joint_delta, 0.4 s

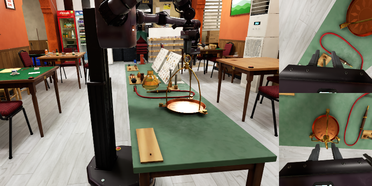R joints 123 4 -116 94 -65 31 -24, 456 29 369, -1 0 -100, -39 92 0, 36. L joints 92 54 -103 87 -79 2 78, 516 323 242, 0 -1 -100, -71 -70 1, 37. Torso joints 812. Base. Camera 381 -1182 492, -17 94 -31, 98 17 -3

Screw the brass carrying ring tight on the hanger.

R561637511647475502492500 L499499500498501500499500 B500500500
